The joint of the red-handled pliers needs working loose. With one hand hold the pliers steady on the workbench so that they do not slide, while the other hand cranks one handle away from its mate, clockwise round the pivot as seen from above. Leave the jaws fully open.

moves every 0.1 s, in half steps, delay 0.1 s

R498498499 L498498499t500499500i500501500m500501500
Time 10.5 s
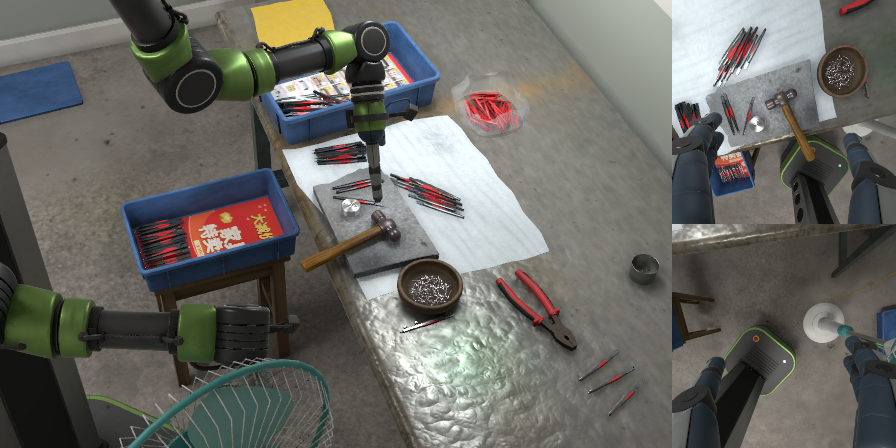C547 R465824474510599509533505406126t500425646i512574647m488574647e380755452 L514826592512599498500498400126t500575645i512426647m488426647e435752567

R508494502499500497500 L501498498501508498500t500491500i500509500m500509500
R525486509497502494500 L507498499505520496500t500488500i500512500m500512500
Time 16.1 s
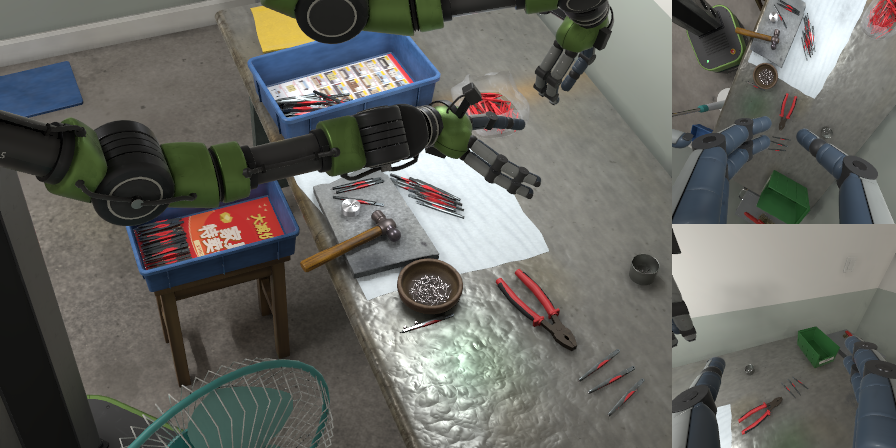C547 R563756524594535494497491400126t500425646i512574647m488574647e430722479 L584758566483599500574513566028t500522646i512478647m488478647e493707553

R497496498e503518499 Le506510501
Re504522500 L496496500e508510502
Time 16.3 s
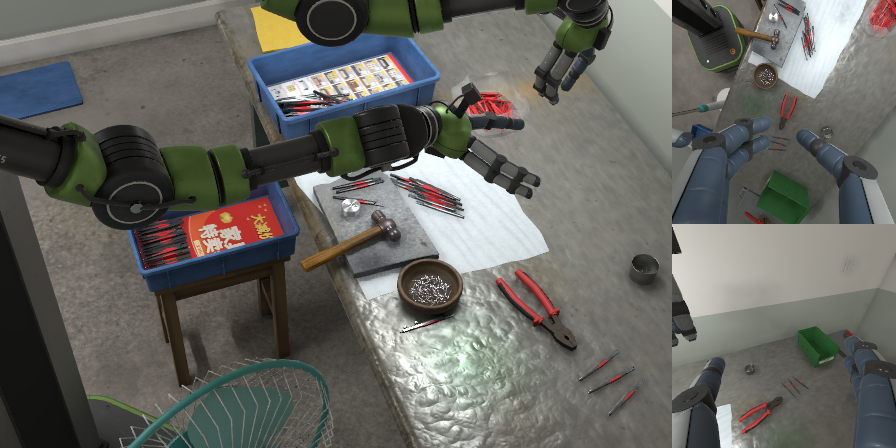C547 R563756524594535495498491400126t500425646i512574647m488574647e429725478 L584758566483599500574513566028t500522646i512478647m488478647e493710553

Re503526499 Le509514500
Re503530499 Le509516500
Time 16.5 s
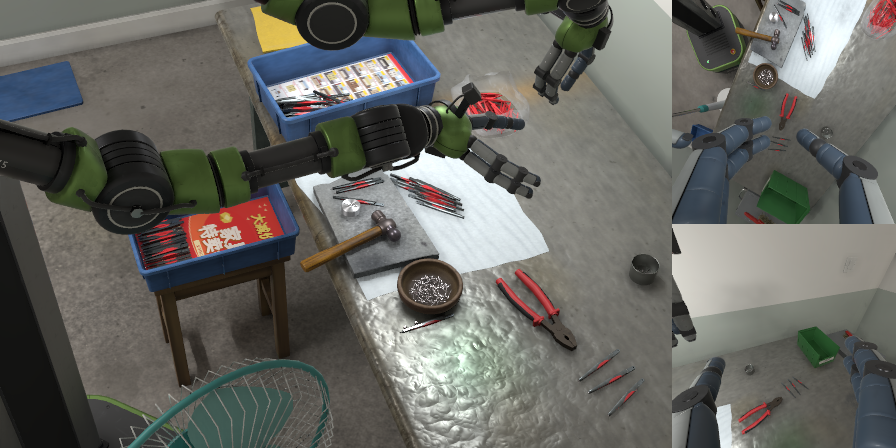C547 R563756524594535495498491400126t500425646i512574647m488574647e429728478 L584758566483599500574513566028t500522646i512478647m488478647e494712553

Re503532499 Le509518500
Re504536500 Le509520500
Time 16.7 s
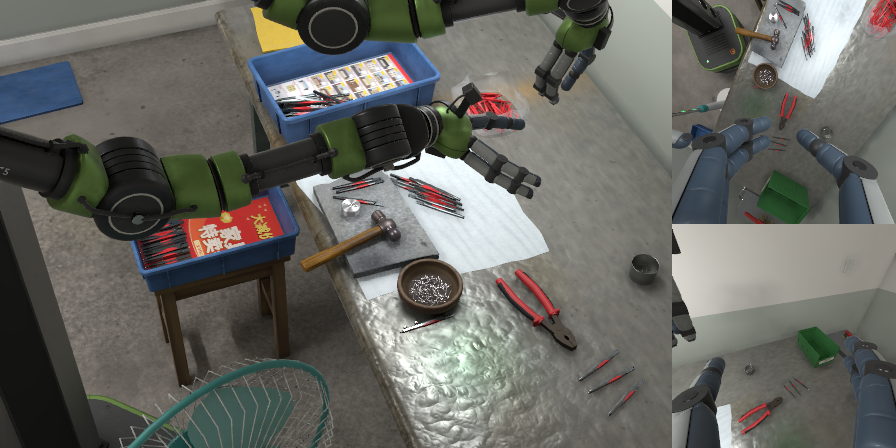C547 R563756524594535494498491400126t500425646i512574647m488574647e429731478 L584758566483599500574513566028t500522646i512478647m488478647e494714553

Re504538500 Le511522501
Re506540501 Le511524501
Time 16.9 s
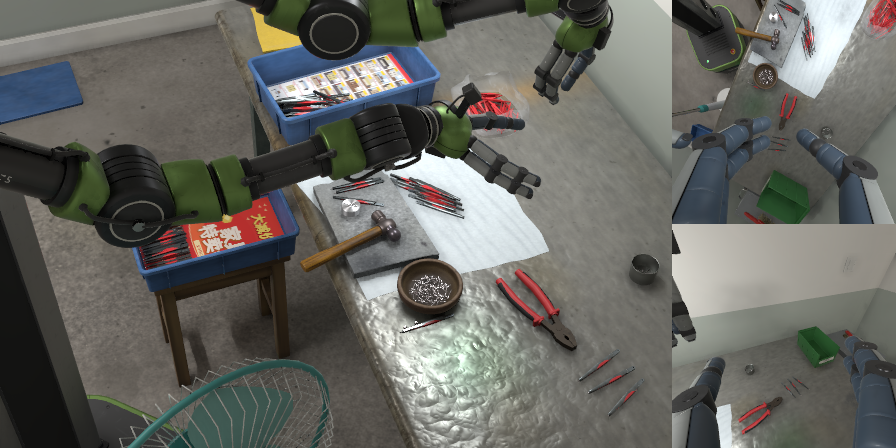C547 R563756524594535494498491400126t500425646i512574647m488574647e429733478 L584758566483599500574513566028t500522646i512478647m488478647e494715553

Re506542501 Le512524500
Re506542501 Le513526501
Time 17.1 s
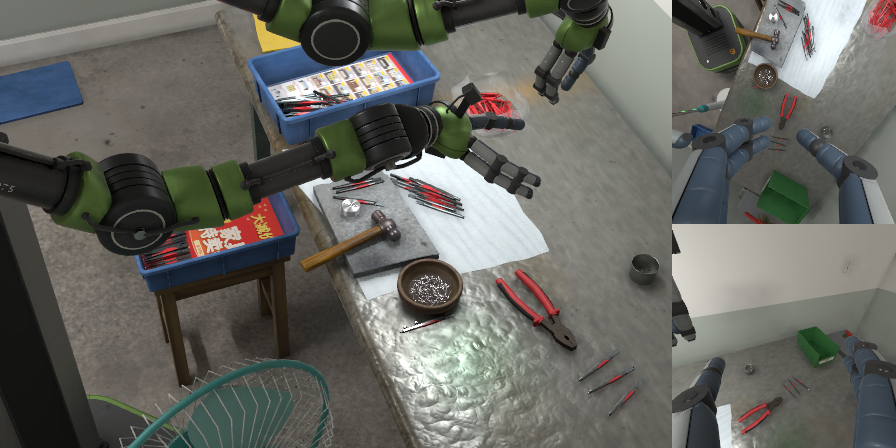C547 R563756524594535495498491400126t500425646i512574647m488574647e429739478 L584758566483599500574513566028t500522646i512478647m488478647e495719553

R496494500e508544502 Le513526501
Re510544503 L494494499e513526501
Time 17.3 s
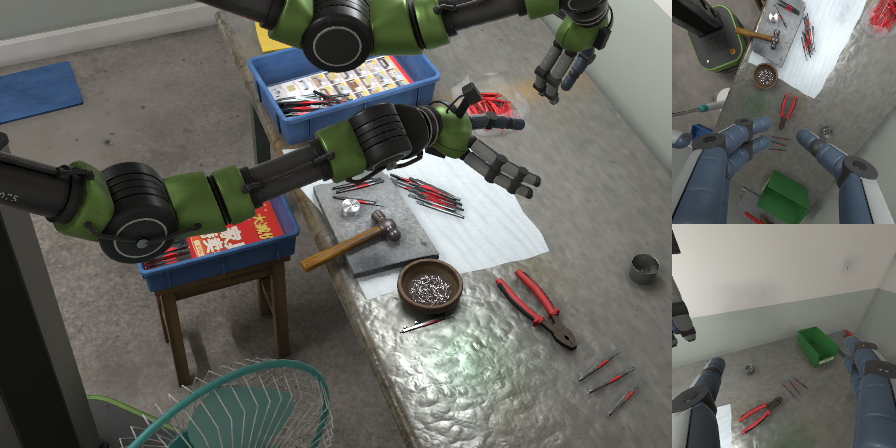C547 R563756524594535495498491400126t500425646i512574647m488574647e429743478 L584758566483599500574513566028t500522646i512478647m488478647e496722553

Re510544503 Le513526501
Re510542503 Le513524501
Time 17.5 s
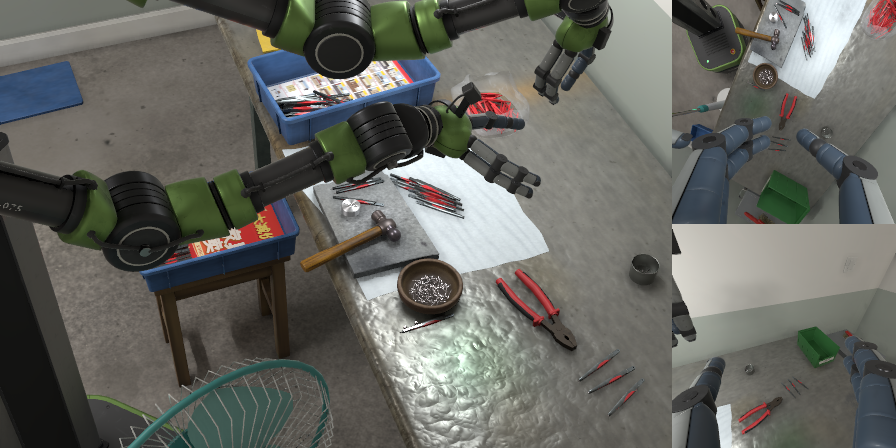C547 R563756524594535495498491400126t500425646i512574647m488574647e430747479 L584758566483599500574513566028t500522646i512478647m488478647e496725553

Re512540502 Le513522501
R497498498e512538502 Le513520501
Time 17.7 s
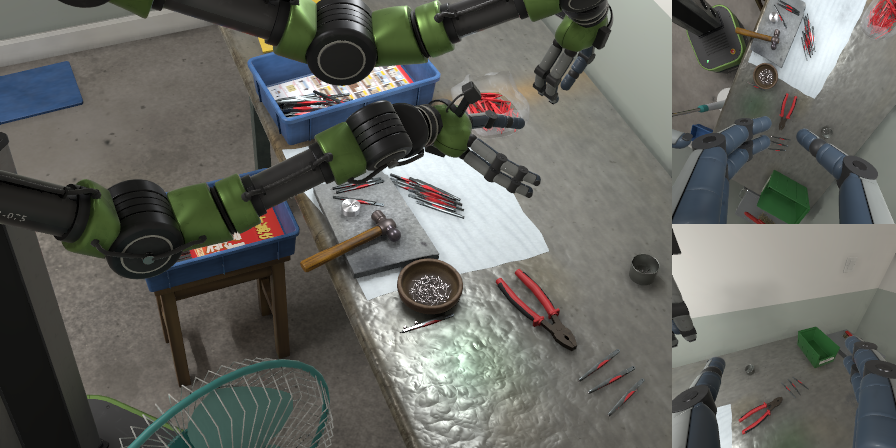C547 R563755524594535495498491400126t500425646i512574647m488574647e430749479 L584758566483599500574513566028t500522646i512478647m488478647e497727553

Re512538502 L497498498e513518501
Re514536503 Le513518501
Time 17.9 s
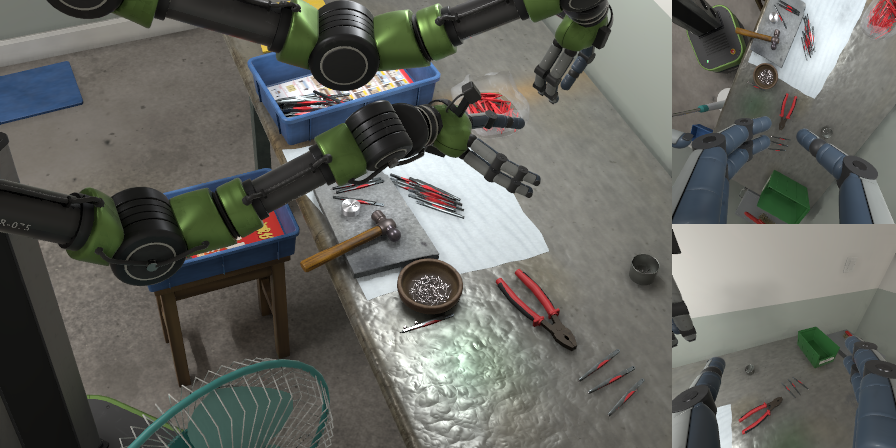C547 R563756524594535495498491400126t500425646i512574647m488574647e431752479 L584758566483599500574513566028t500522646i512478647m488478647e498729553

Re514536503 Le513518501
Re514536503 Le513518501
